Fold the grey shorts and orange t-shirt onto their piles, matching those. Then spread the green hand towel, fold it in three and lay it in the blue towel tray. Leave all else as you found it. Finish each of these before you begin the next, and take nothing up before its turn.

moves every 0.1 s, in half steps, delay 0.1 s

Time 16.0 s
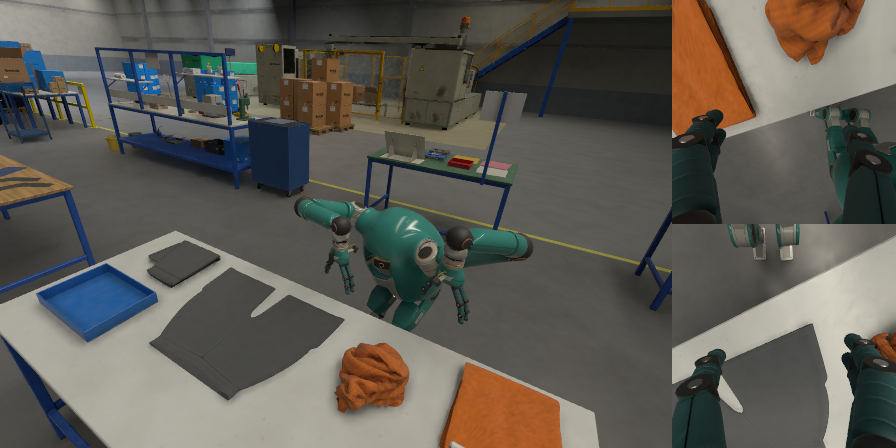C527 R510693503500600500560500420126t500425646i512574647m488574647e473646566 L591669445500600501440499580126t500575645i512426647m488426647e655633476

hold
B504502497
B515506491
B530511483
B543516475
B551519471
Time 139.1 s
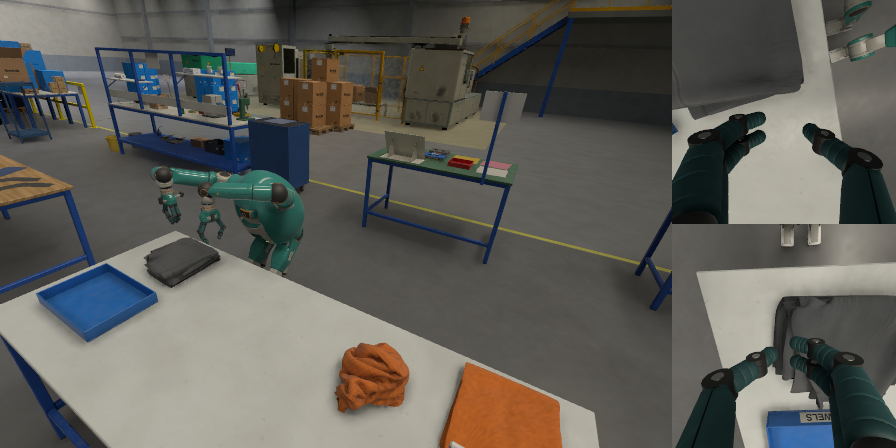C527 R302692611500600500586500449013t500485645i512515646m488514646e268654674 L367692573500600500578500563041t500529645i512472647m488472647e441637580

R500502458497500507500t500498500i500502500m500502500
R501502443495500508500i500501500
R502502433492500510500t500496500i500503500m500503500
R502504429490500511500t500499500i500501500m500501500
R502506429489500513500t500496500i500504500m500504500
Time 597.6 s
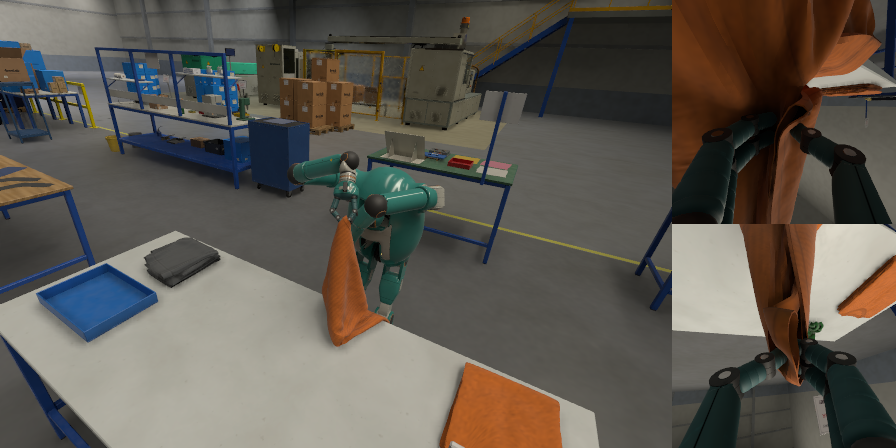C527 R511628497492574433598494482000t500496641i512506644m488506645e464614581 L526708507517525405598491515011t500514645i512485647m488485647e545629540

Lt500495500i500505500m500505500
Lt500495500i500505500m500505500
Lt500495500i500505500m500505500
Lt500494500i500506500m500506500
Lt500495499i500507499m500507499
Lt500498499i500508499m500508499
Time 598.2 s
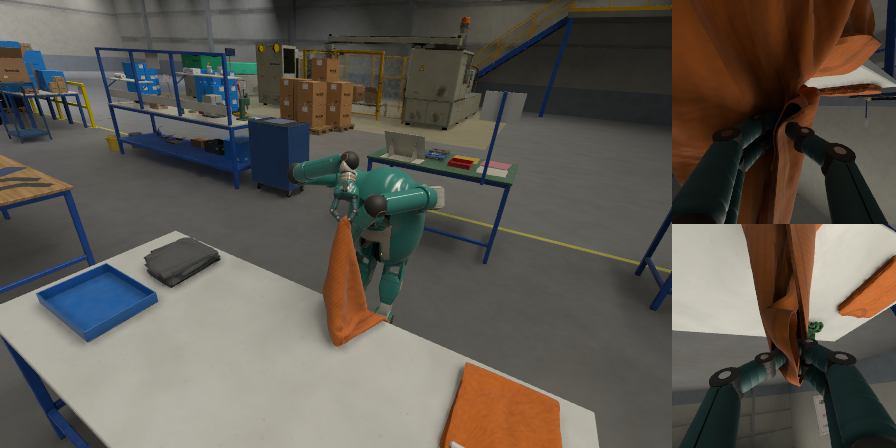C527 R511628497492574433598494482000t500496641i512506644m488506645e464614581 L526708507517525405598491515002t500510647i512491648m488491648e545629540

Li500509498m500507498
Lt500484492i500512494m500512494
Lt500471484i500519489m500520489
Lt500463476i500526484m500527484
Lt500464477
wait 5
L502502499498500501500
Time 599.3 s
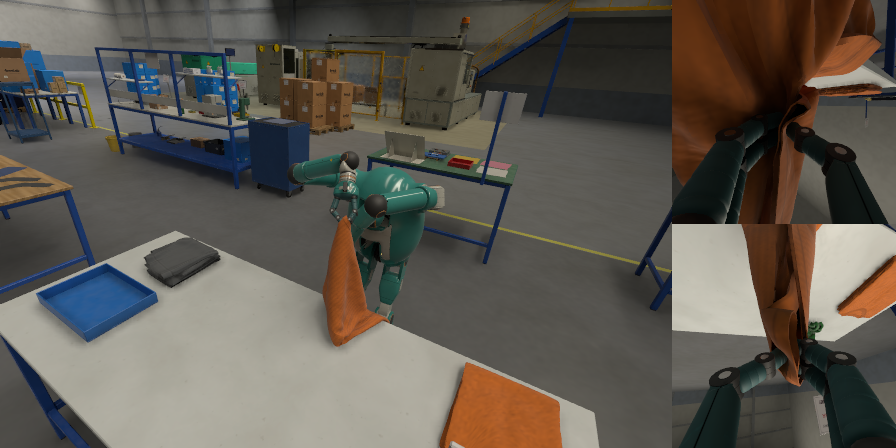C527 R511628497492574433598494482000t500496641i512506644m488506645e464614581 L526708507517525405598491515000t500510647i512492648m488492648e545629540

L506500499
L512498500500504500500
L518494499503508501500
L524492497501510502500
L526490494502510503500
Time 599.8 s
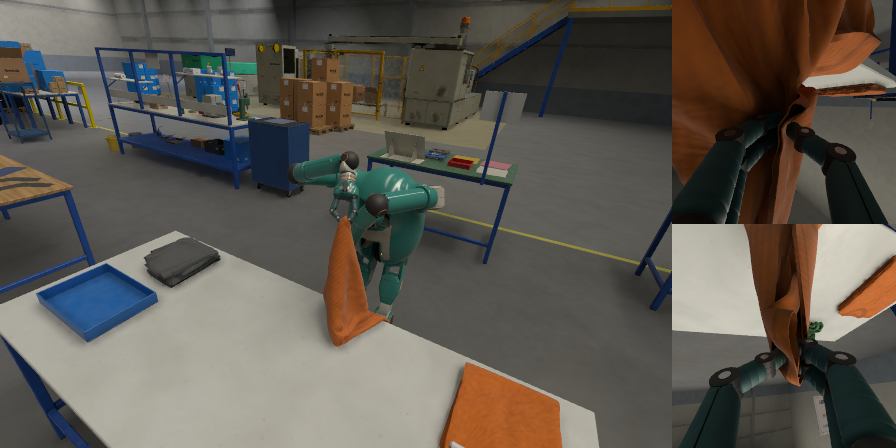C527 R511628497492574433598494482000t500496641i512506644m488506645e464614581 L529707506512525404599492510000t500510647i512492648m488492648e547627538

L525488492504512502500
L523484488504512502500e513464487
L522484487505512501500e516464488
L521482485507512503500e521462485
L520480483507512503500
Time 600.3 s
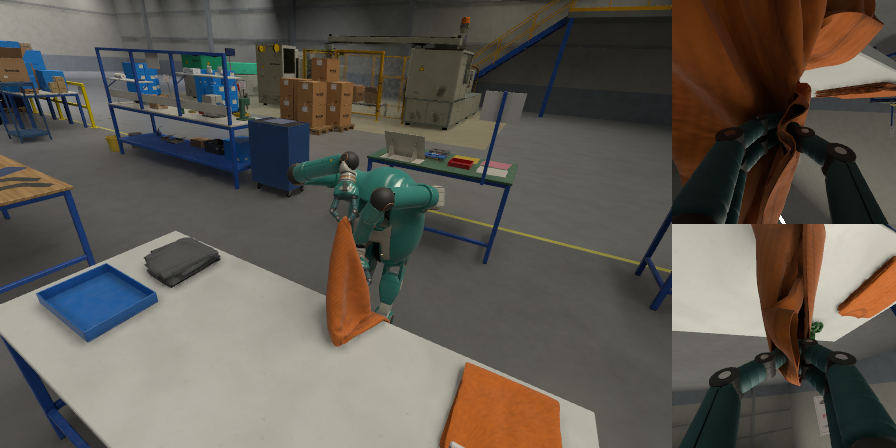C527 R511628497492574433598494482000t500496641i512506644m488506645e464614581 L536703503500530404600495499000t500509647i512492648m488492648e551618534

L519482484505512501500
L516482484505512501500
L511484487504508502500
L508488490503506501500i500527485
L504494495
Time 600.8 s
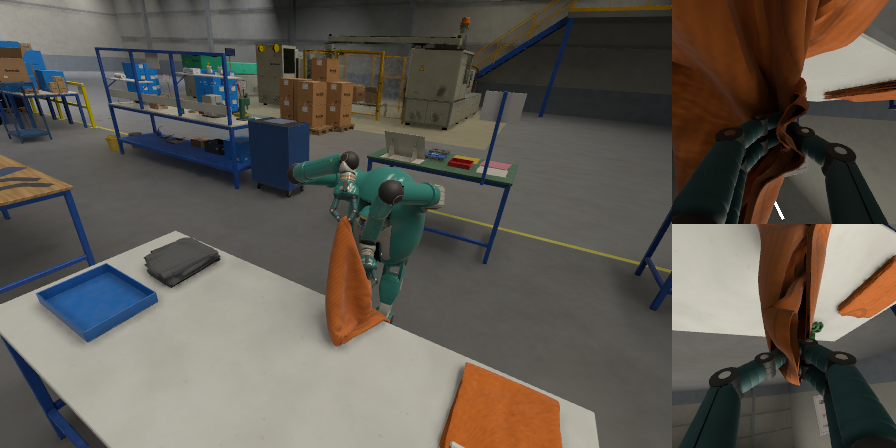C527 R511628497492574433598494482000t500496641i512506644m488506645e464614581 L539699500491534406599496489000t500509647i512492648m488492648e557610531

hold
hold
hold
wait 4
L502504496501502502500
L507510491501506502500e514510480
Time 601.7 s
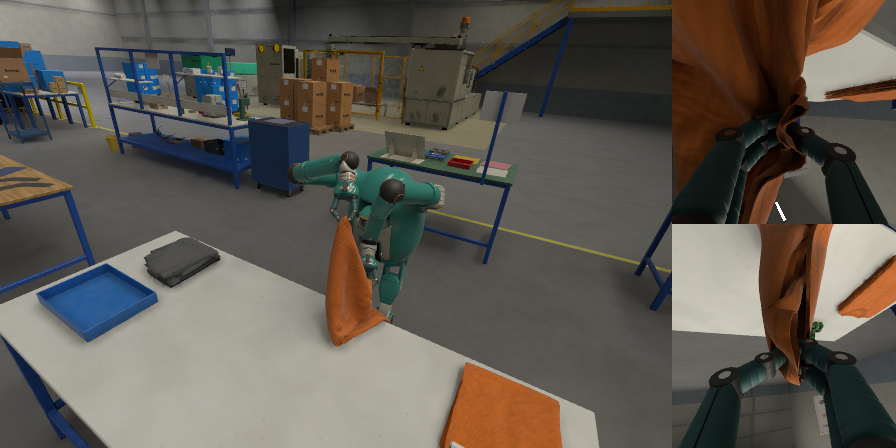C527 R511628497492574433598494482000t500496641i512506644m488506645e464614581 L540699499490534407599497489000t500509647i512492648m488492648e557610530

L508512490503508501500e520514472
L508512490504508502500e521512473
L506512490502508503500e521512476
L506512490501508502500e522514478
L507514491503508501500e522514478
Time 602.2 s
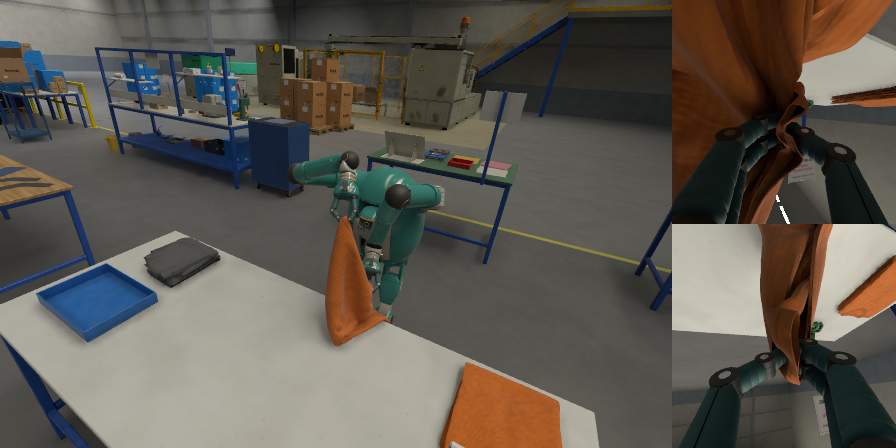C527 R511628497492574433598494482000t500496641i512506644m488506645e464614581 L541703497483536408598499481000t500509647i512492648m488492648e563613523

L508512490503506501500t500466478i500527485m500527485e523512477
L505508492501504502500t500474484i500520489m500520489e520512479
L501502495t500488494i500509495m500509495e517510485
Lt500508498i500492498m500492498e515508486
L498500497t500512499i500488499m500489499
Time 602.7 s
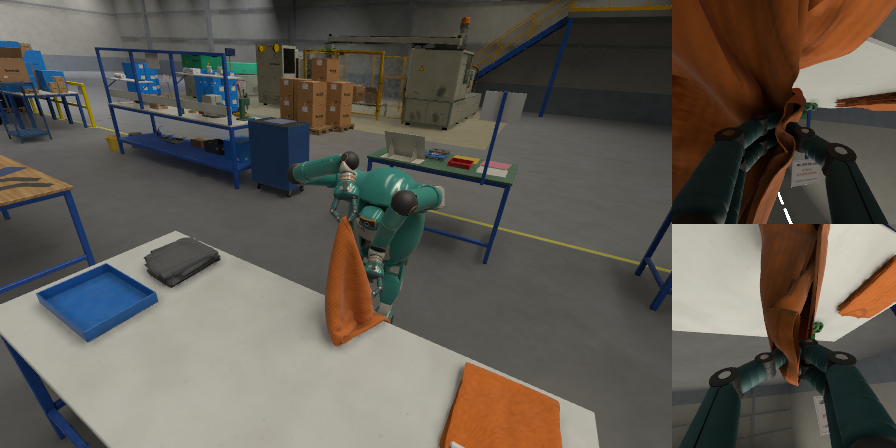C527 R511628497492574433598494482000t500496641i512506644m488506645e464614581 L542704495480537409598500478002t500510646i512491647m488491647e568616518

Lt500513499i500487499m500488499e508508490
Lt500508500i500492500
Lt500502500i500498500m500497500
Lm500501500
Lt500499500
hold
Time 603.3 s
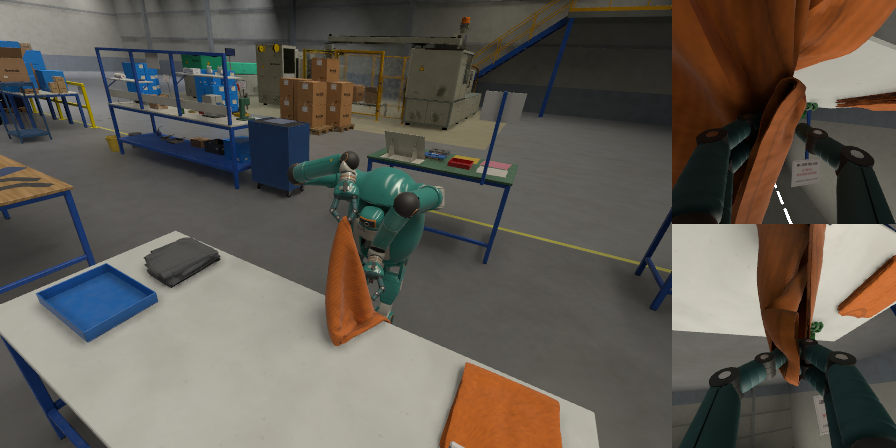C527 R511628497492574433598494482000t500496641i512506644m488506645e464614581 L542705495480537409598500478023t500521645i512481646m488481646e569617517

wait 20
L502498503
L505496509
L505494513
L505494513
L505494513
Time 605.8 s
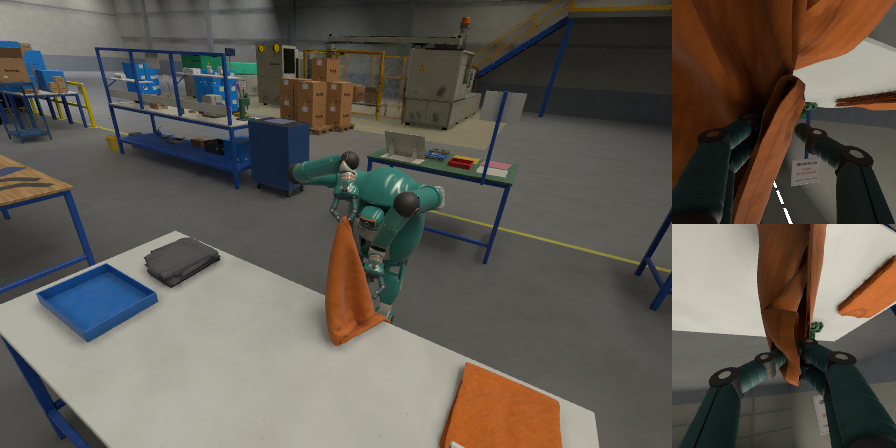C527 R511628497492574433598494482000t500496641i512506644m488506645e464614581 L543704497480537409598500478023t500521645i512481646m488481646e569617517

L507494512
L509496507502504499500
L511498503502510499500
L514498496500512500500
L518500494500510500500
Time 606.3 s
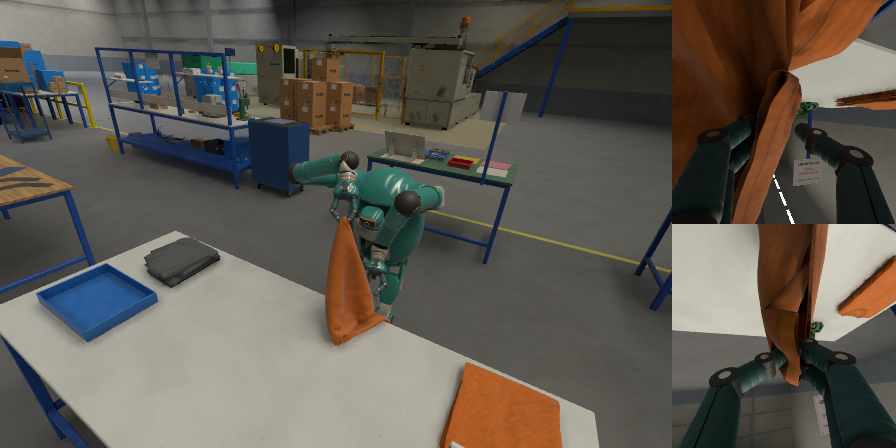C527 R511628497492574433598494482000t500496641i512506644m488506645e464614581 L545703499476538411596500473023t500521645i512481646m488481646e571615517

L515500494500508500500
L511500496500506500500e517500490
L507498496
hold
L500500500
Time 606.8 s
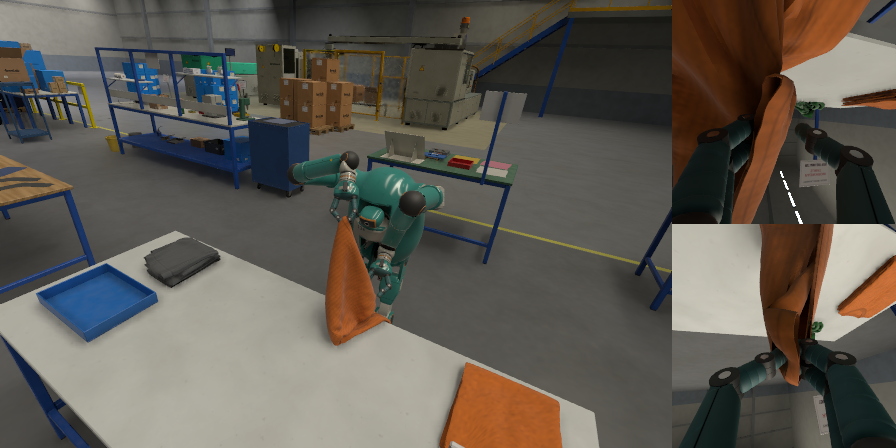C527 R511628497492574433598494482000t500496641i512506644m488506645e464614581 L548702498471538412595500468023t500521645i512481646m488481646e574615515

hold
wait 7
L499500503t500504500i500496500m500496500
L501500506498498501500t500505500i500495500m500495500
L501500509497496502500t500511500i500488500m500488500
L500502512497496502500t500504500i500496500m500496500
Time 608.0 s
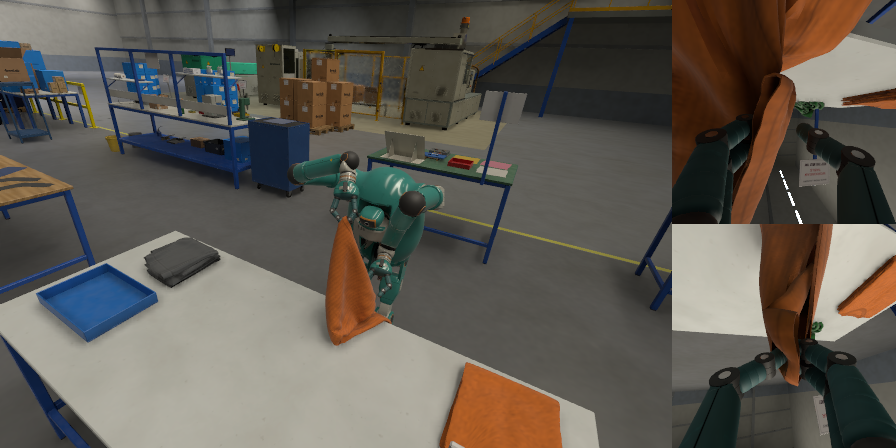C527 R511628497492574433598494482000t500496641i512506644m488506645e464614581 L548702498472537412595500469030t500524645i512477646m488477646e573616515

L501500513498496501500t500510500i500490500m500490500
L504500514498496501500t500504500i500496500m500496500
L505500516t500508500i500492500m500492500
L505498516498498501500t500503500i500496500m500496500
L505498513498496501500t500505500i500495500m500495500
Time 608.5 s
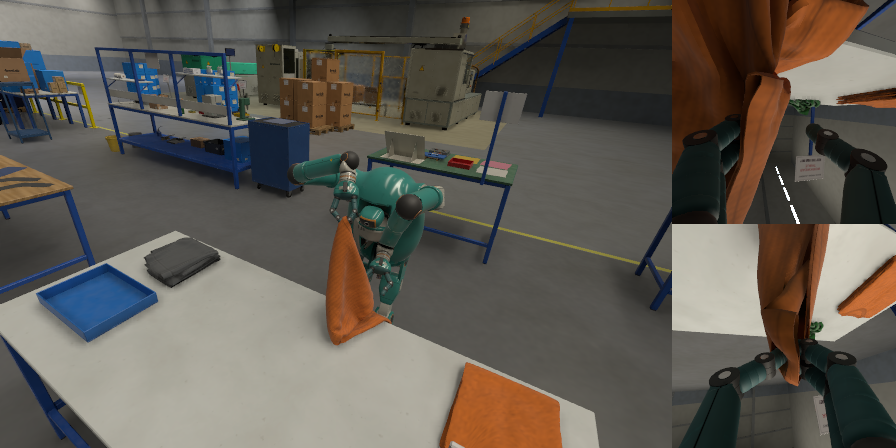C527 R511628497492574433598494482000t500496641i512506644m488506645e464614581 L549702502474535410596500472051t500535645i512467646m488467646e571619516

L504498511i500496500m500496500
L502498508t500503500
L503498505
L502500503500498500500
hold
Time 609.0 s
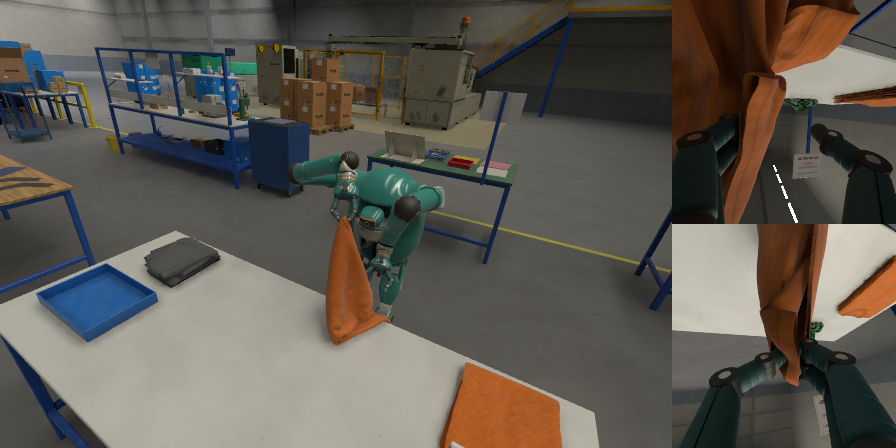C527 R511628497492574433598494482000t500496641i512506644m488506645e464614581 L550702505475534409596501474059t500539645i512462646m488462646e570620516

hold
hold
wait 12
L498500501t500495500i500505500m500505500
L497502499499500498500t500494500
L496502500t500497500i500503500m500503500
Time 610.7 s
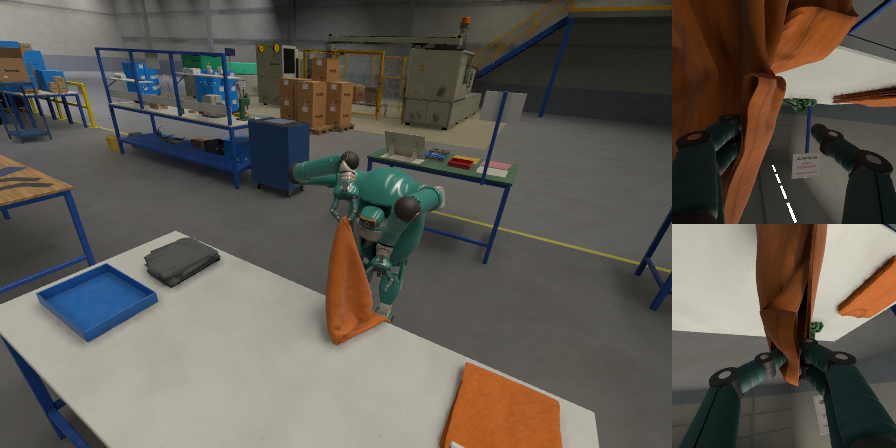C527 R511628497492574433598494482000t500496641i512506644m488506645e464614581 L550702505476534409597500474056t500537645i512464646m488464647e570621516

L496502500t500492500i500508500m500508500
L496502500t500497500i500502500m500502500
L497502499t500489498i500508499m500509499
L497502499t500495500i500505500m500506500
L496502500t500489500i500511500m500512500
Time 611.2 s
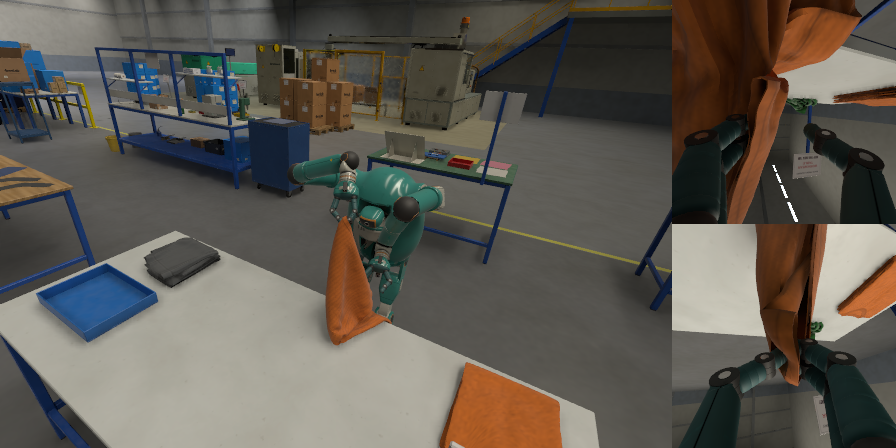C527 R511628497492574433598494482000t500496641i512506644m488506645e464614581 L549702505476534409597500474039t500527645i512471646m488471646e569621516

L496502500t500490501i500511500m500511500
L496502500t500496500i500504500m500505500
L496502500t500496500i500504500m500505500
L496502500t500496500i500504500m500504500
L497502499m500505500
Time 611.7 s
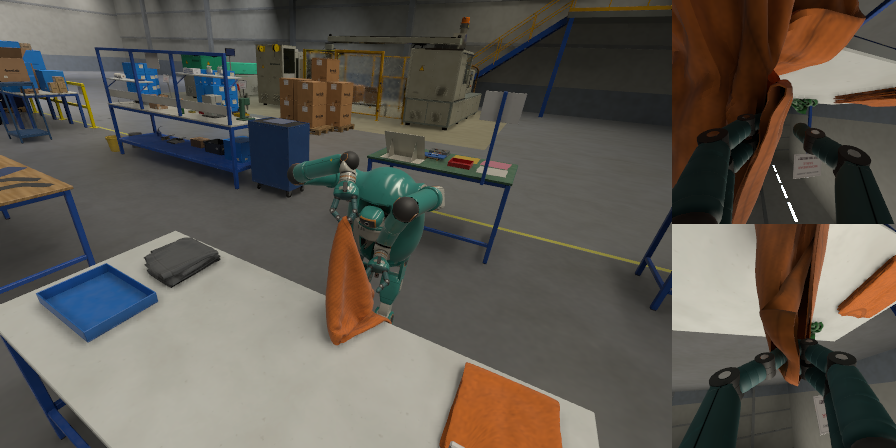C527 R511628497492574433598494482000t500496641i512506644m488506645e464614581 L547703505476534409597500474020t500518645i512481646m488482646e569622516

Lt500496500i500504500m500505500
Lt500496500i500504500m500505500
Lt500496500i500504500m500505500
Lt500496500i500504500m500505500
Lt500496500i500504500m500505500
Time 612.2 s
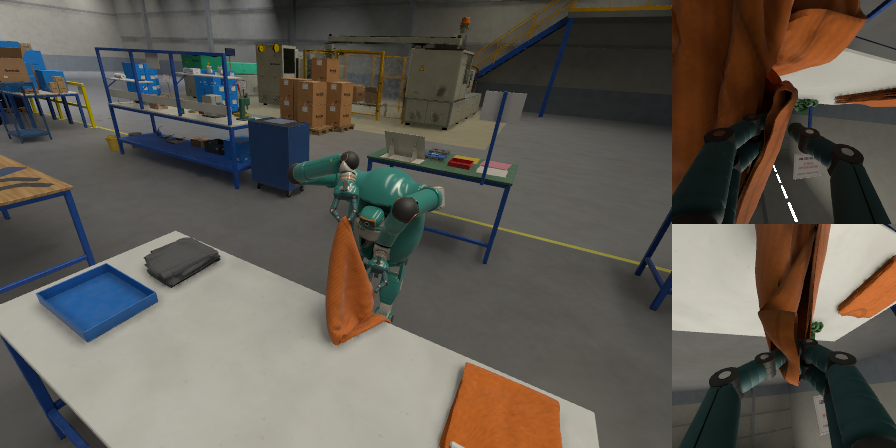C527 R511628497492574433598494482000t500496641i512506644m488506645e464614581 L547703504476534409597500474007t500512645i512487646m488489647e569622516

Lt500496500i500504500m500505500
Lt500496500i500504500m500505500
Lt500495500i500505500m500505500
Lt500495500i500505500m500506500
Lt500499499i500506499m500507499
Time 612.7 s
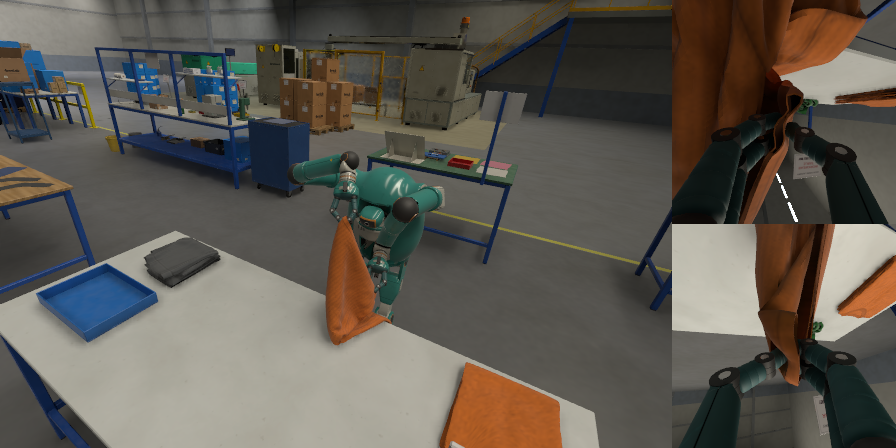C527 R511628497492574433598494482000t500496641i512506644m488506645e464614581 L547703504476534409597500474000t500509647i512491648m488493648e569622516

Li500507499
Li500508499
Li500507499
Lt500488495i500508496m500510495
Lt500476488i500516491m500519490
Lt500466479i500524485m500527484
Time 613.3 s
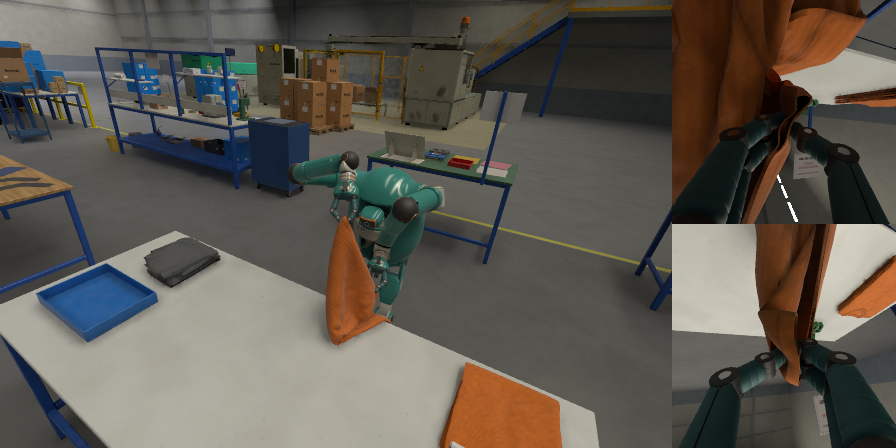C527 R511628497492574433598494482000t500496641i512506644m488506645e464614581 L547703504476534409597500474000t500512647i512495648m488496648e569622516

Lt500466479i500525485
L502498499t500469480m500527484
L505492492502502499500i500521487
R497500499500502500500 L508484486506504499500
R495500499 L513476478510506497500e534444494
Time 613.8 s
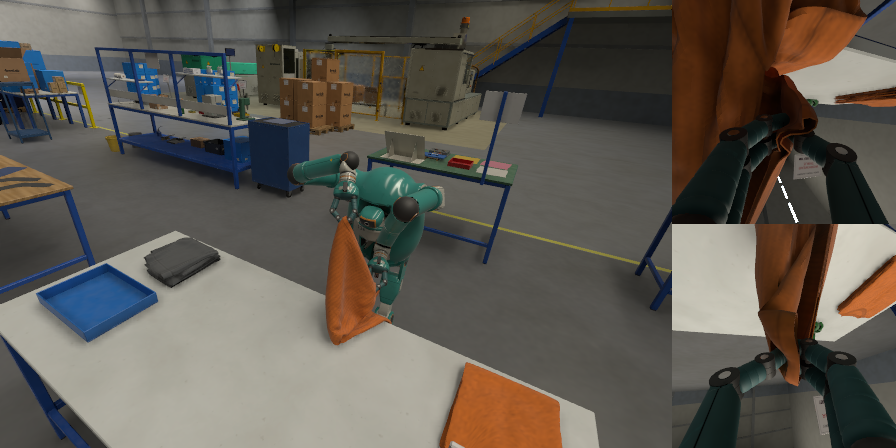C527 R511628497492574433598494482000t500496641i512506644m488506645e464614581 L548702503475535410596500474000t500508645i512498646m488496648e571618516

R492500498503504501500 L517470474511508496500e547432493
R488500500503504501500 L518464468511510496500e577430484
R487500498501504502500 L518458464513510495500e604434482
R486500497500504500500 L515456463513510495500e615438485
R484504496502504499500 L512460465513510495500e616448491
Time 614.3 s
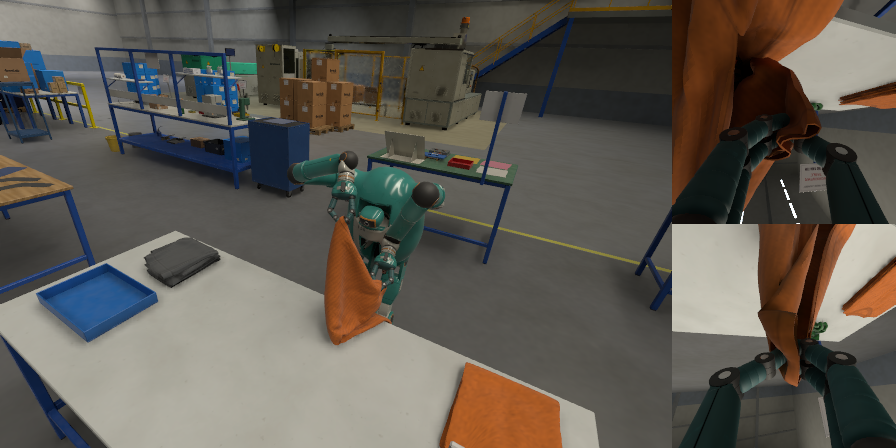C527 R508628497489575435598495478000t500496641i512506644m488506645e464614581 L552693496470546416594499466000t500508645i512498646m488496648e593600512

R481502495503504501500 L509458464513510495500e613454502
R481498495501504502500 L507452465511510496500e614458511
R479504496503506501500 L507456465513510495500e605472516
R476498495 L504452463510510494500e594476521
R471506494503504501500 L502458464510510494500e583488518
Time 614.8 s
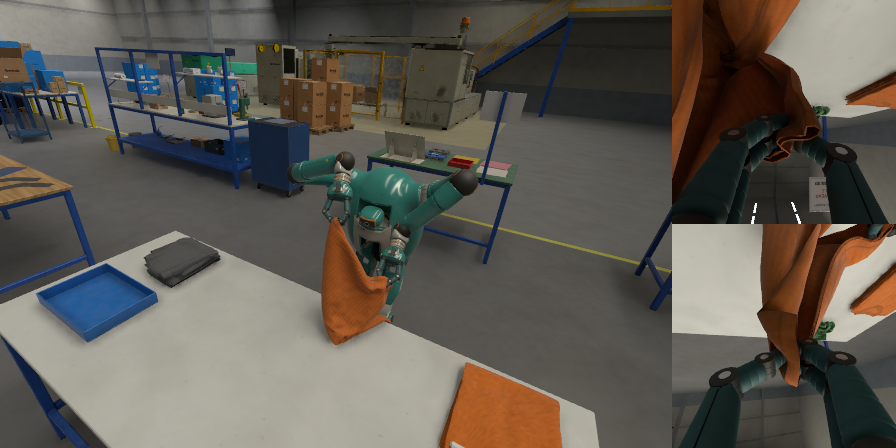C527 R503629496486576437597496474000t500496641i512506644m488506645e463614582 L554682487465558426590500457000t500508645i512498646m488496648e622591515

R468502493501504502500 L499452463510508494500e575490520
R470504492503504501500 L499454463510508494500e557488522
R469506491503504501500 L497456464510510494500e545490520
R469504491501504502500 L493458465510510494500e533494516
R469504491501506502500 L488456465510510494500e521496511
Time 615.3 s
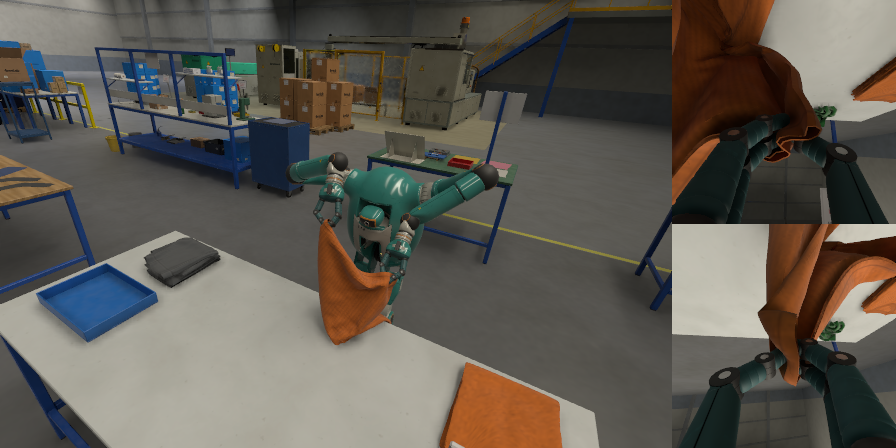C527 R494630493484577439596497471000t500496641i512506644m488506645e461615583 L553670477463567436586500450000t500508645i512498645m488496648e637588521

R469504491 L485458467509508495500e510498506
R469500488501504502500 L483456468507508496500e505496504
R468510486503504501500 L483466468508508493500e492504495
R472508484 L479464466506508494500e491504493
R472508484501502502500 L480462463506506494500e488506491
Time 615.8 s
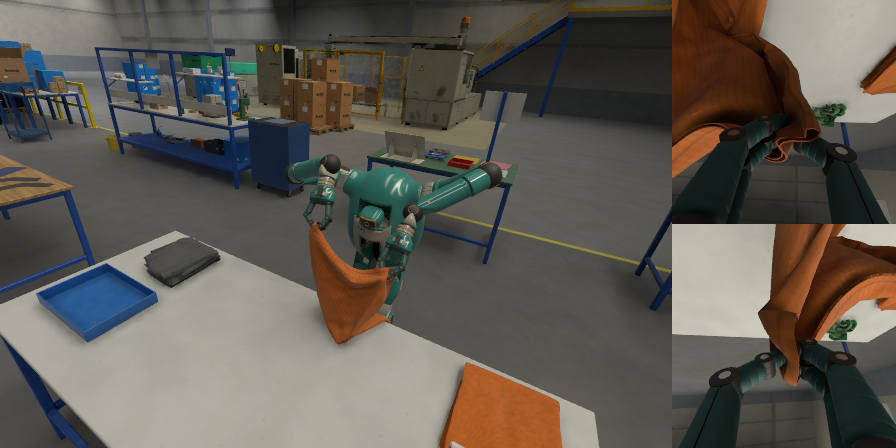C527 R486632490481578441594499467000t500496641i512506644m488506645e461616583 L549659468461574444582500443000t500508645i512498645m488496648e637588521

R472508484501504502500 L480464463506506494500e484508489
R472510484 L481472467507506496500
R475504485501502502500 L483472471505506497500
R481506488 L486478476502506496500
R489506493 L490486483503504498500
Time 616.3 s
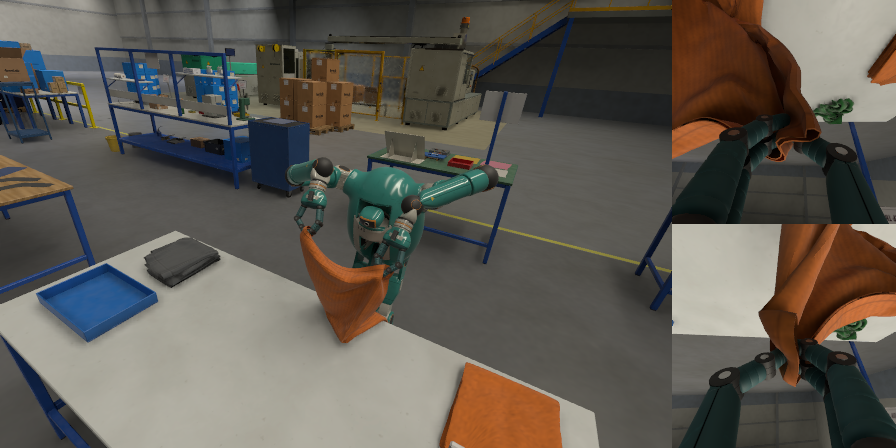C527 R478634486478579442594500465000t500496641i512506644m488506645e462617582 L544651460461578451578500438000t500508645i512498645m488496648e632589518

R495502496
R497500499 L499498498
hold
hold
hold
